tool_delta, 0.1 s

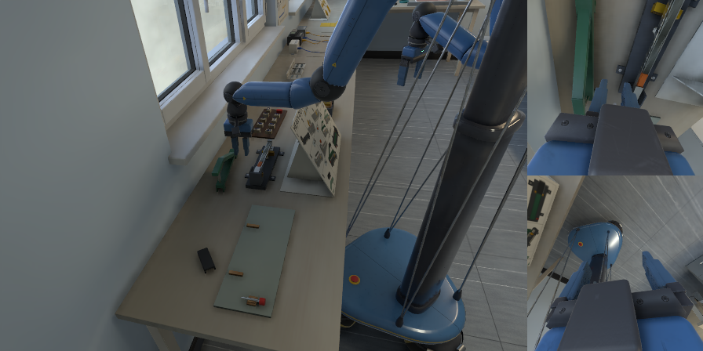R 528 490 1198, 0 100 0, 81 0 59, 94. L -119 646 993, 0 100 0, 98 0 -19, 28. Base. Camera 1501, -4 61 79, 100 6 0

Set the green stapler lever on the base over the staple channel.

R500500500 L499460485500500496508 B500500500
